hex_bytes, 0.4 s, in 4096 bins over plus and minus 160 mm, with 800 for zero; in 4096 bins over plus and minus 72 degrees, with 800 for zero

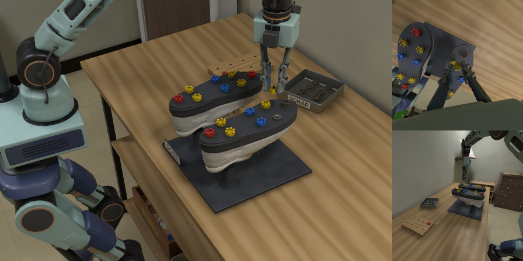R 149 778 1171, 0 100 0, 92 0 -39, 22. Base. Camera 1044, -3 62 79, 100 6 0

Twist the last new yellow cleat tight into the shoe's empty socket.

65A8ED84A7FE80E7CDFFF800800800
